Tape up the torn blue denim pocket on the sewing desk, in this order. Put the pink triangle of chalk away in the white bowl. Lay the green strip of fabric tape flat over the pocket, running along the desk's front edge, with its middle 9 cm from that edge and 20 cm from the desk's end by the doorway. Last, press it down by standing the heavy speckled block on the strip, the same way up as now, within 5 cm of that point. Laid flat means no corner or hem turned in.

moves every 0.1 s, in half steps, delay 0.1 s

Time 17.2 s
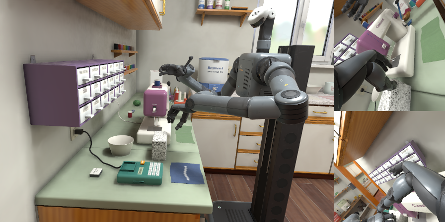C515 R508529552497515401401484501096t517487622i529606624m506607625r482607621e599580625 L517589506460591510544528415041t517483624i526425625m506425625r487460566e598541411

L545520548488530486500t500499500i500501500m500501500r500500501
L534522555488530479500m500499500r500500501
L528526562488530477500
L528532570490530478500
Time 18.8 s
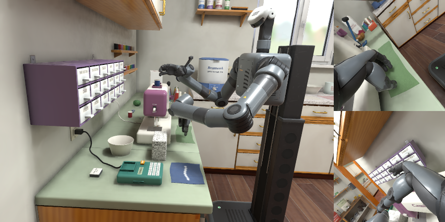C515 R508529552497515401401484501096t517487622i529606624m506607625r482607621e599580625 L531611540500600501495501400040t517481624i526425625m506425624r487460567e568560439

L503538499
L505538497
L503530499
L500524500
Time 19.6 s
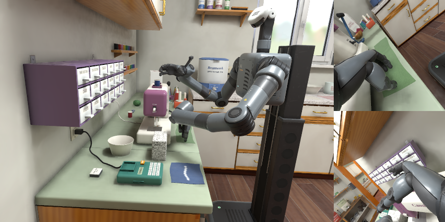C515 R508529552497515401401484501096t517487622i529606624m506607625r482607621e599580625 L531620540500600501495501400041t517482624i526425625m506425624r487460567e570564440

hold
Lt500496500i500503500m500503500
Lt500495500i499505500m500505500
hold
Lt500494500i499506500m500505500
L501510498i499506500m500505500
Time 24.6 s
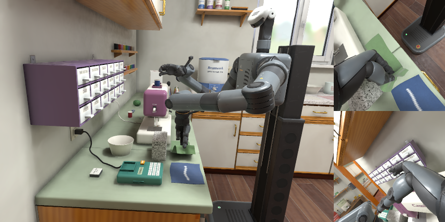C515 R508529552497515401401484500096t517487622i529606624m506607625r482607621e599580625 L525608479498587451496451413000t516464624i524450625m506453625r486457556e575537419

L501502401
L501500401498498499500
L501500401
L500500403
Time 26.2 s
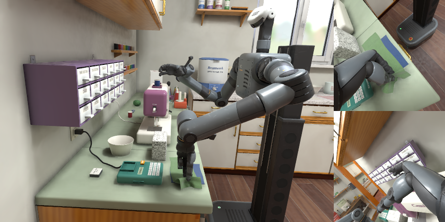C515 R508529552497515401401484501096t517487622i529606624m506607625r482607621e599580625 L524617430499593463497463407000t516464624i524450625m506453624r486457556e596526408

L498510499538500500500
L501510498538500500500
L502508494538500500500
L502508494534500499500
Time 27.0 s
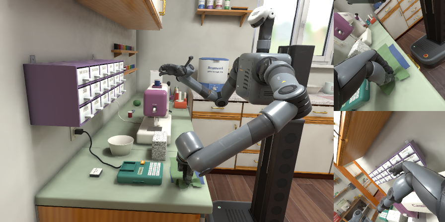C515 R508529552497515401401484501096t517487622i529606624m506607625r482607621e599580625 L524620431500600505497505400000t516464624i524450625m506453624r486457556e598538410

L500506500
L500508500
hold
hold
L501508498503500499500
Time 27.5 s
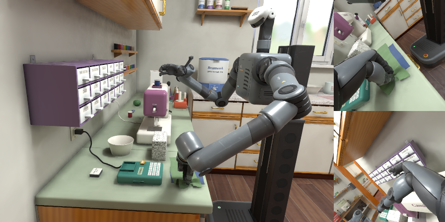C515 R508529552497515401401484501096t517487622i529606624m506607625r482607621e599580625 L524620431500600505497505400000t516464624i524450625m506453624r486457556e597538410

L502506494506500500500t502478492i499511496m500506496r500501502
L501504492506500500500t501492497i500499499m500495499r500501505
L501504492507500498500t500495499i500495501m500494500r500503508
L501504492507500498500t500503499i501492499m500488500r500501506
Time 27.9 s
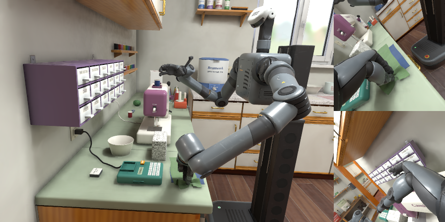C515 R508529552497515401401484501096t517487622i529606624m506607625r482607621e599580625 L524620430500600508497508400000t517463624i524449625m506452624r487458558e597539410

L501502492506500500500t500501500i500496499m500493501r500501505
L500502494t500508500i501491499m500489501r500500503
L500500494i500497500m500497501
L500500494t500514500i501493500m500493500
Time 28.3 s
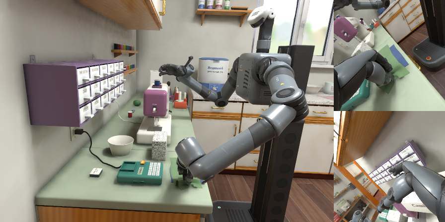C515 R508529552497515401401484501096t517487622i529606624m506607625r482607621e599580625 L524620428500599513498513401004t517462623i525442624m506441625r487459565e597540411

L501500492t500517500i501492500m500492500r500500501
Lt501517500
Lt501513500
Lt500509500
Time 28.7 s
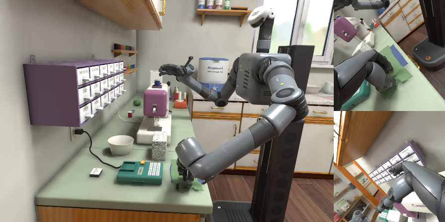C515 R508529552497515401401484501096t517487622i529606624m506607625r482607621e599580625 L524620427500599513497513401028t517476623i525432624m506432625r487459567e597540411

Lt500505500
Lt500502501
Lt500500501
Lt499499501
Lt499498501
Lt499497501
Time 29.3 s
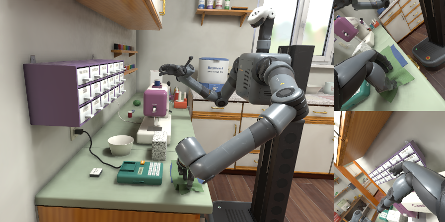C515 R508529552497515401401484501096t517487622i529606624m506607625r482607621e599580625 L524619427500599512498512401034t517481623i526431624m506431625r487459567e597540411

Lt499497501
Lt500500501i500497501m500497500
L500504500i500497500
L500502500t500502500i500496500m500496500
L500498500
L500490500t500503500i500497500m500498500
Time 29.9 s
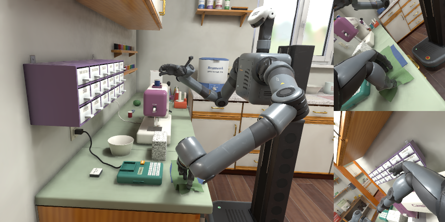C515 R508529552497515401401484501096t517487622i529606624m506607625r482607621e599580625 L524619427500599512497512401035t517479624i526428625m506428625r487459567e597540411

L500478500m500498500
L499468502t500502500i500497500m500497500
L500460500t500502499
L499452502
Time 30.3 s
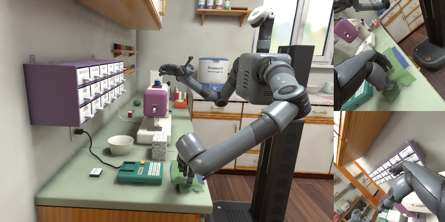C515 R508529552497515401401484501096t517487622i529606624m506607625r482607621e599580625 L524615427500599513497513401041t517482624i526425625m506425625r487459567e598537410

L499442510
L499448515
L501472509
hold
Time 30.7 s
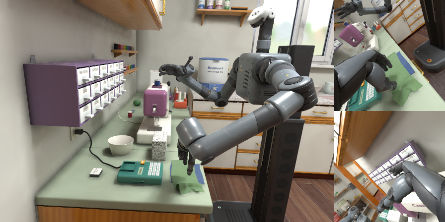C515 R508529552497515401401484501096t517487622i529606624m506607625r482607621e599580625 L524604429500599512497512401044t517483623i526423625m506423625r487459567e600530408

L500500500
hold
L499500508t500501500i500498500m500498499
L498502531
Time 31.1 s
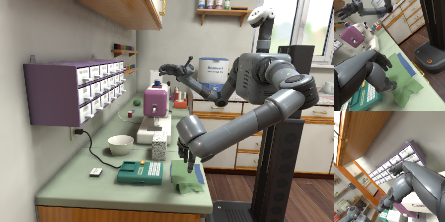C515 R508529552497515401401484501096t517487622i529606624m506607625r482607621e599580625 L524603429500599513498513401044t517484623i526423625m506423625r487459567e600530408

L499504554
L499504575503500499500m500499500
L497504587
L496506596
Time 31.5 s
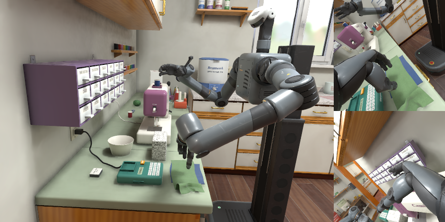C515 R508529552497515401401484501096t517487622i529606624m506607625r482607621e599580625 L524604440500599513497513401046t516484623i526422625m506421624r487459567e600530408

L495506597502500501500
L495506597
L496506596502500501500
L497508592
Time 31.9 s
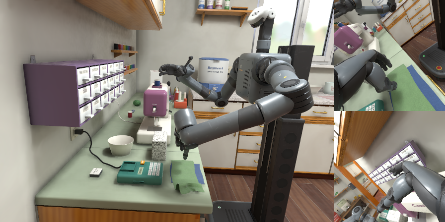C515 R508529552497515401401484501096t517487622i529606624m506607625r482607621e599580625 L523605461501599514497514401047t516484623i526422625m506421624r487459567e597534409

L498514577502500501500
L500528552
L500538527502500501500
L501542509
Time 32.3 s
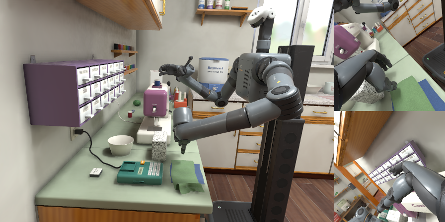C515 R508529552497515401401484501096t517487622i529606624m506607625r482607621e599580625 L522608478500599515497515401047t516484623i526422625m506421624r487459567e592540412

L501540503
L500530500
L500522500
L500518500
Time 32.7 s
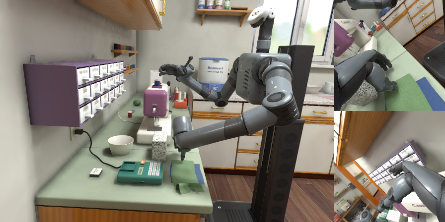C515 R508529552497515401401484501096t517487622i529606624m506607625r482607621e599580625 L522617479500599515497515401047t516484623i526422625m506421624r487459567e591544414

L500514500
hold
hold
Lt500501501
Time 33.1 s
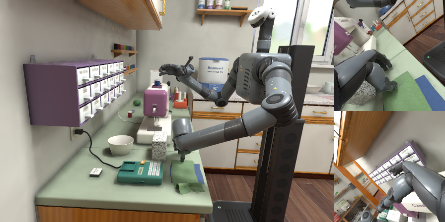C515 R508529552497515401401484501096t517487622i529606624m506607625r482607621e599580625 L522619479500599515497515401046t517484623i526422625m506421624r487459567e591546414

hold
L501506503
L501506515t500502500
L502506526
L504508533503502499500
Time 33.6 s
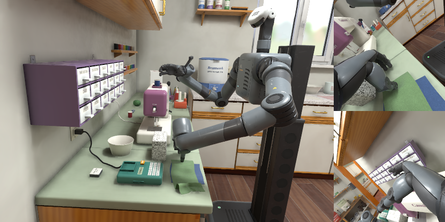C515 R508529552497515401401484501096t517487622i529606624m506607625r482607621e599580625 L522619481500599515498515401049t517486624i526422625m506421624r487459567e591546415

L505508537t500497500
L504508539
L503506537t501495500
L503504535t501494500
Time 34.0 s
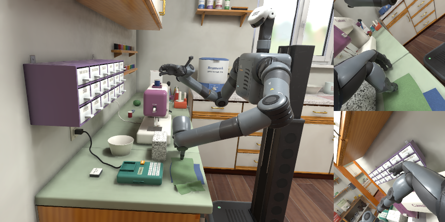C515 R508529552497515401401484501096t517487622i529606624m506607625r482607621e599580625 L523619488500599515497515401051t516489624i526422625m506421624r487459567e589547416

L503492528
L501468517t501496500
L500444506t500499500
L500434500t500501500
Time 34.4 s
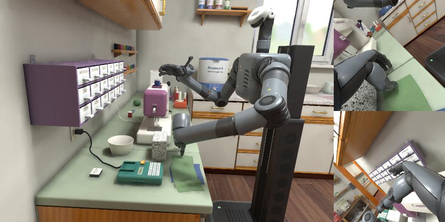C515 R508529552497515401401484501096t517487622i529606624m506607625r482607621e599580625 L523616494501599515497515401046t517483624i526422625m506421624r487459567e587547417

L500434500t500502500
L500438500
L500450500
L500474500
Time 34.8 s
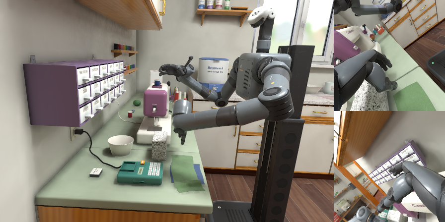C515 R508529552497515401401484501096t517487622i529606624m506607625r482607621e599580625 L523601494500599516497516401047t517484624i526422625m506421624r487459567e587540414

hold
hold
L504504476
L509506448
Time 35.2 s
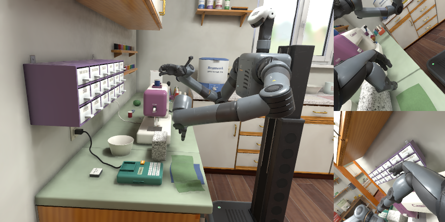C515 R508529552497515401401484501096t517487622i529606624m506607625r482607621e599580625 L523598494501599516497516401047t517485624i526422625m506421624r487459567e587538413

L514508425
L517510409
L518512401
L517512398
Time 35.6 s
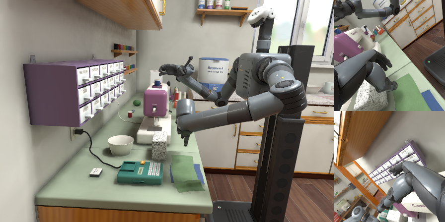C515 R508529552497515401401484501096t517487622i529606624m506607625r482607621e599580625 L526600478500599516497516401047t517485624i526422625m506421624r487459567e595533409

L516512400
L518512401
L518512399
L517510398
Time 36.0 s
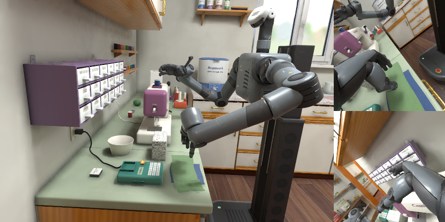C515 R508529552497515401401484501096t517487622i529606624m506607625r482607621e599580625 L530603456500599516497516401047t517485624i526422625m506421624r487459567e603527407

L518512401
L515516408
L512524430
L508536456
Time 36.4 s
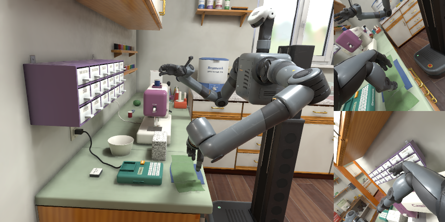C515 R508529552497515401401484501096t517487622i529606624m506607625r482607621e599580625 L533605434500599516497516401047t517485624i526422625m506421624r487459567e606525406

L505544478
L500544494
L500536500
L499526502
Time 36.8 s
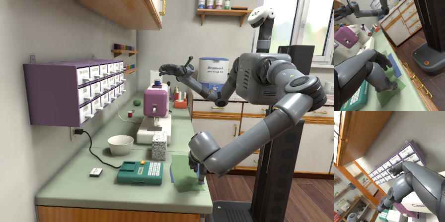C515 R508529552497515401401484501096t517487622i529606624m506607625r482607621e599580625 L534614428501599516497516401047t517485624i526422625m506421624r487459567e605531407

L500520500
L500516500
L500510500
hold
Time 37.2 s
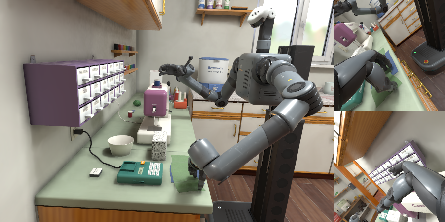C515 R508529552497515401401484501096t517487622i529606624m506607625r482607621e599580625 L534619428501599516497516401047t517485623i526422625m506421624r487459567e604535408

hold
hold
L495504490t499501500
L488506477
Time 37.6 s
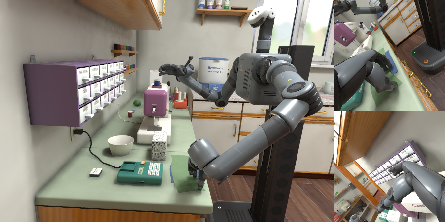C515 R508529552497515401401484501096t517487622i529606624m506607625r482607621e599580625 L534619427501599515497515401046t518484623i526422625m506421624r487459567e604535408

L484504472
L484498472
L491476482t498504501
L498450493
